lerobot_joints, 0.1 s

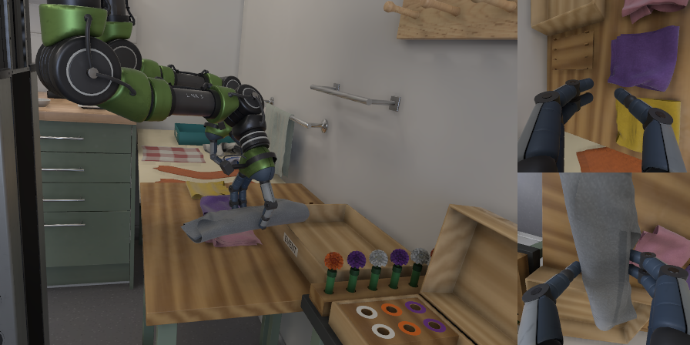R joints -29 -6 92 -40 -89 -85, 409 -119 117, 0 0 -100, -43 90 1, 62, tips 0 -39 145, 12 40 147, -12 40 147. L joints 23 -3 88 10 -107 -34, 440 278 123, 41 -38 -83, -90 0 -44, 29, tips 0 24 145, 12 -23 147, -12 -22 147. Torso joints 818. Camera 199 -919 455, 25 93 -28, 97 -23 10
{"right_j1.pos": -29.0, "right_j2.pos": -5.5, "right_j3.pos": 91.6, "right_j4.pos": -39.6, "right_j5.pos": -89.3, "right_j6.pos": -84.5, "right_grip.pos": 49, "right_thumb_x.pos": 0.0, "right_thumb_y.pos": -39.4, "right_thumb_z.pos": 145.2, "right_index_x.pos": 11.5, "right_index_y.pos": 39.8, "right_index_z.pos": 146.7, "right_middle_x.pos": -11.5, "right_middle_y.pos": 39.5, "right_middle_z.pos": 146.7, "left_j1.pos": 23.1, "left_j2.pos": -2.5, "left_j3.pos": 88.3, "left_j4.pos": 9.7, "left_j5.pos": -106.7, "left_j6.pos": -34.2, "left_grip.pos": 23, "left_thumb_x.pos": 0.0, "left_thumb_y.pos": 24.0, "left_thumb_z.pos": 145.5, "left_index_x.pos": 11.5, "left_index_y.pos": -22.7, "left_index_z.pos": 146.7, "left_middle_x.pos": -11.5, "left_middle_y.pos": -22.4, "left_middle_z.pos": 146.5, "t1.pos": 817.5}

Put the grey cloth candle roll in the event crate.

{"right_j1.pos": -28.2, "right_j2.pos": -4.5, "right_j3.pos": 90.8, "right_j4.pos": -40.0, "right_j5.pos": -83.9, "right_j6.pos": -90.7, "right_grip.pos": 37, "right_thumb_x.pos": 0.0, "right_thumb_y.pos": -25.1, "right_thumb_z.pos": 143.2, "right_index_x.pos": 11.5, "right_index_y.pos": 28.6, "right_index_z.pos": 145.7, "right_middle_x.pos": -11.5, "right_middle_y.pos": 28.2, "right_middle_z.pos": 145.5, "left_j1.pos": 23.1, "left_j2.pos": -2.6, "left_j3.pos": 88.3, "left_j4.pos": 9.7, "left_j5.pos": -106.7, "left_j6.pos": -34.2, "left_grip.pos": 23, "left_thumb_x.pos": 0.0, "left_thumb_y.pos": 24.0, "left_thumb_z.pos": 145.5, "left_index_x.pos": 11.5, "left_index_y.pos": -22.2, "left_index_z.pos": 146.7, "left_middle_x.pos": -11.5, "left_middle_y.pos": -21.9, "left_middle_z.pos": 146.5, "t1.pos": 817.6}
